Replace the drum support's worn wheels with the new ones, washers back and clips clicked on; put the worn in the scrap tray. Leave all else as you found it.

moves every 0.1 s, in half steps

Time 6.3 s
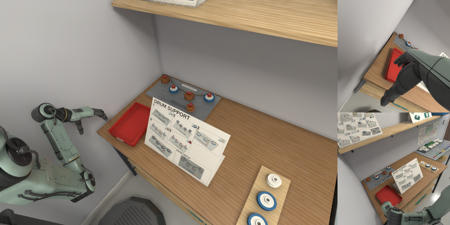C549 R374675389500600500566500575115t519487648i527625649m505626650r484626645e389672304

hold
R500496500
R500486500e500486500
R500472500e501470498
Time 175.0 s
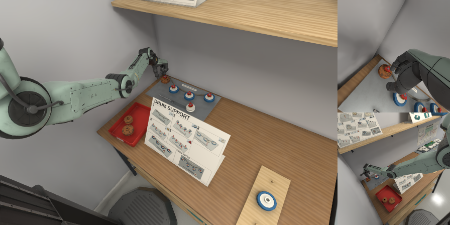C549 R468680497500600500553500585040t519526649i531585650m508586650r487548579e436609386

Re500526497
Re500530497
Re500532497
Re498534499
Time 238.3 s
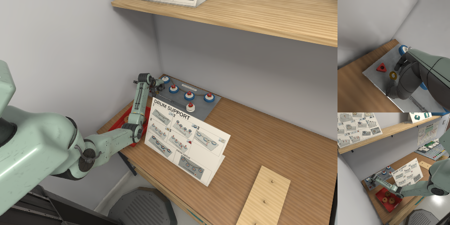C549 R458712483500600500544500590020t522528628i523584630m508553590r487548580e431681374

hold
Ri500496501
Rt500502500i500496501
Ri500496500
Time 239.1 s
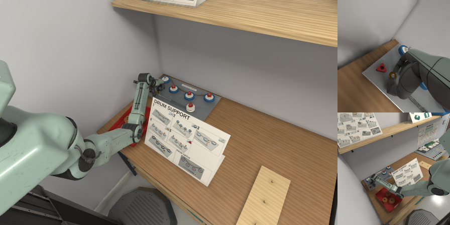C549 R458712483500600500544500590011t522534629i524575631m508552590r487548580e431681374

R498500499t500503498i500497498m500499496r500500496
R500488500
R502472501t501504498i501496498m500500496r500500496
R502456504m500500496r500500497
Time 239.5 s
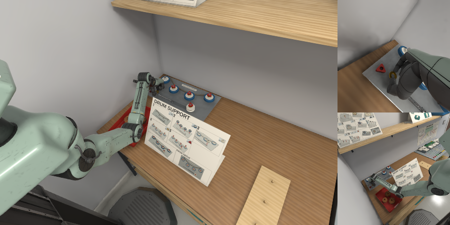C549 R458710483500600500544500590010t522535629i523576631m508552586r487548576e431680374

R503446508m500500496r500500497
R513438527t500503499m500500496r500501497
R524436548
R534442564m500501497r500501497
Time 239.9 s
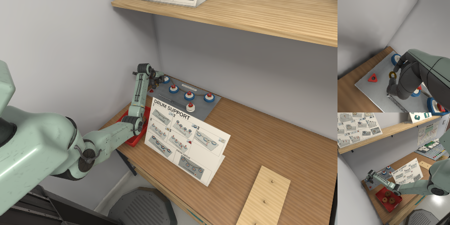C549 R460698487500600500544500590010t523535629i524576630m508552581r487549572e434671382

R540454570500502500500
R540468561
R535480552m500501499r500501499
R532486549
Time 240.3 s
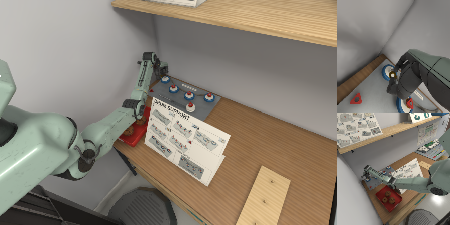C549 R468689501500600499545501589010t523535629i524576630m508553579r487550570e439652394

R527498542
R524516534
R517530523
R508532509503500500500
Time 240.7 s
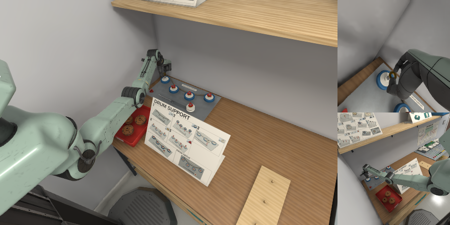C549 R474690510500600499545501590011t523535629i524576630m508554578r487551569e442638399

R502526501
R500514500
hold
hold
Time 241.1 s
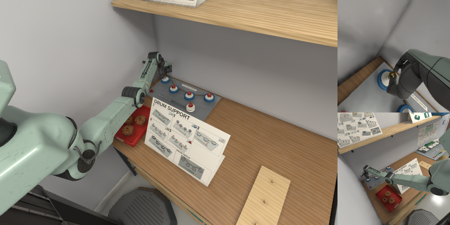C549 R474694510500600499545500590011t523535629i524576630m508554578r487551569e442639399

hold
R500502500
R502504501
R502508501
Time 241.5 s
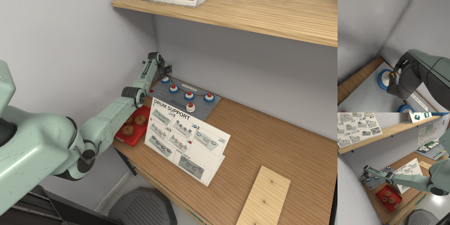C549 R474695510500600500545500590011t523535629i524576630m508554578r487551569e442639399

R500510500
R500514500
R500514500
R500512500
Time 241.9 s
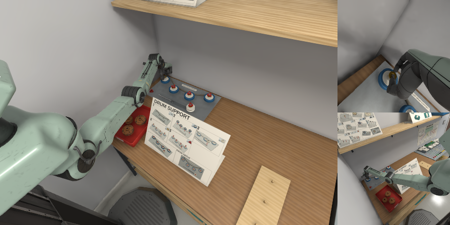C549 R475698511500600500545500590011t523535629i524576630m508554578r487551569e442638399

R498514499
R500508500
R500502500
hold
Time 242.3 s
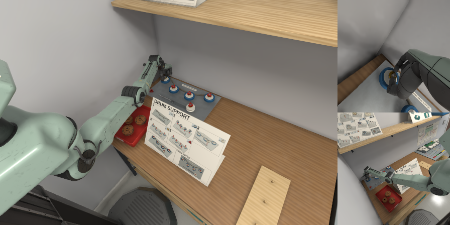C549 R474700511500600500545500590011t523535629i524576630m508554578r487551569e442638399

hold
Ri500497499
Rt500501500i500499500
Rt500499500i500501500
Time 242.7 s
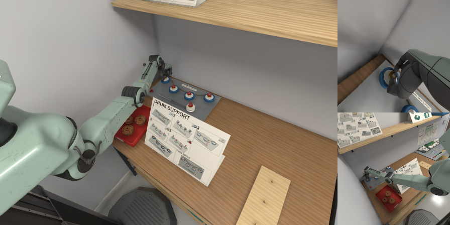C549 R474700511500600500545500590011t523535629i524576631m508554578r487551569e442638399

hold
Rt500498500i500502500
Rt500496500i499505500m500499505r500499504
Rt500494500i499507500m500499508r500499506
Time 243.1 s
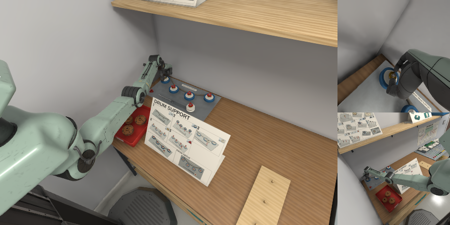C549 R474700511500600500545500590014t523532629i523578631m508553579r487550570e442638399

Rt500496500m500499508r500498508
Rm500500506r500499506
hold
R500496500m500500502r500500502
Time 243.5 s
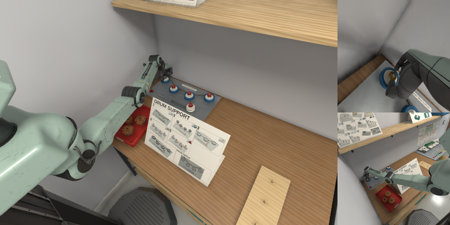C549 R474700511500600500545500590021t523528629i523584630m508552588r487549578e442638399

R500484500
R500470500m500500501
R495460496500498500500
R488456489500494500500
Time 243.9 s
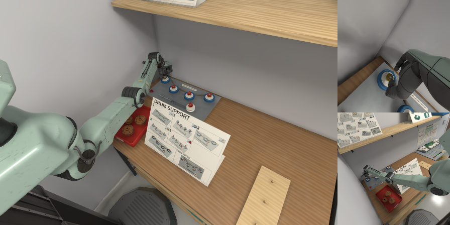C549 R474694510500600500544500590021t523528629i523584630m508552589r487549579e442640398

R473472479500490500500
R463490470500486500500
R451506462499482502500
R442516454497478500500
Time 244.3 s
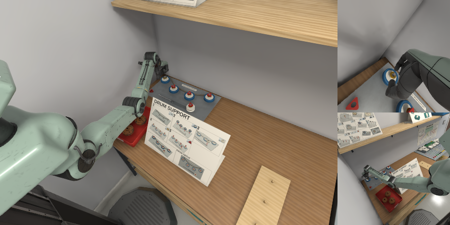C549 R468690505501600501536499593021t523528629i523584630m508553589r487549579e439653393

R434524448497476500500
R430530444499474502500
R434538448499476502500
R451546459497482503500
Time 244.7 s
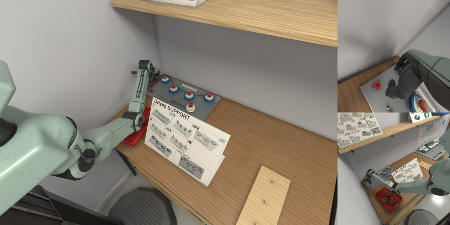C549 R452696493501600501517499599021t523528629i523584630m508553589r487549579e433670383

R467548474497488503500
R484544488
R495532496
R500514500500498500500
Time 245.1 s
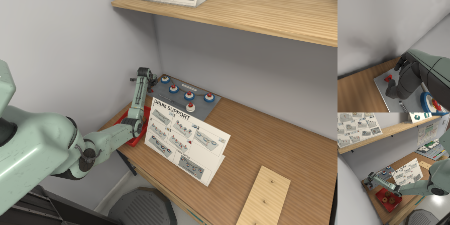C549 R447705489500600500512500599021t523528629i523584630m508553590r487549579e432676379

hold
hold
hold
hold
R500512497
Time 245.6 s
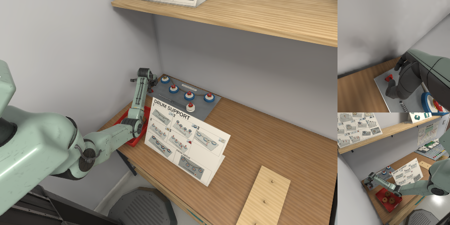C549 R447706489500600500511500599021t523528629i523584630m508553590r487549579e432676379

R498524496500502500500
R500530497
R500528500
R500516500
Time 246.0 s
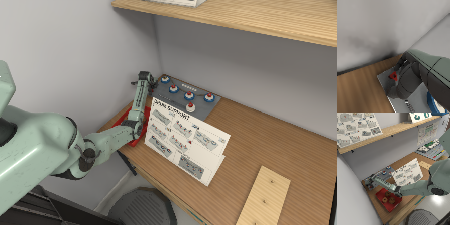C549 R447712489500600500512500599021t523528629i523584630m508553590r487549579e431677377

hold
hold
Rt500504500i500497501
Rt500505500i501495501
hold
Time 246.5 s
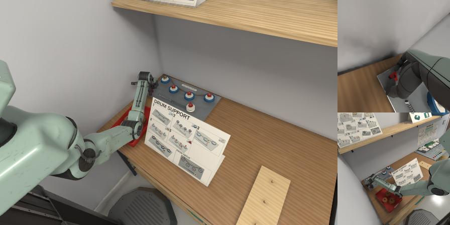C549 R447712489500600500512500599018t523530629i523582630m508553590r487549579e431678377

Rt500503500i501495500
Ri500495500
Rt500497500i500499500
Rt500499499i500498499m500500499r500500499
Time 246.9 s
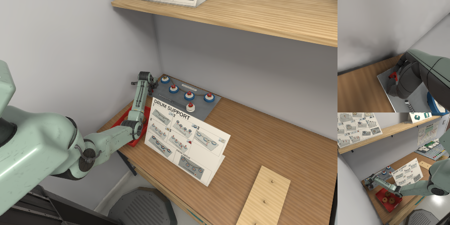C549 R447712489500600500512500599013t523533629i524577631m508553589r487549579e431678377

Rt500502498m500499496r500500496
R500494500
R500482500t500504499i500497499m500500496r500500496
R500468500i501496499m500500496r500500497
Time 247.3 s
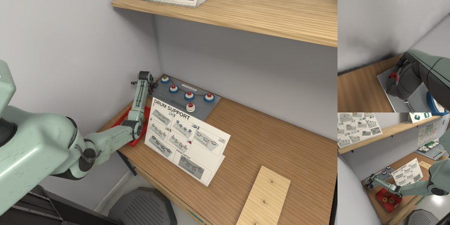C549 R447711488500600500512500599012t523533628i523577630m508552586r487549576e431677377

R502462501m500500496r500500497
R508456507500502500500i501496499m500500496r500501497
R519450514499506502500m500500497r500501497
R534448527497512500500m500501497
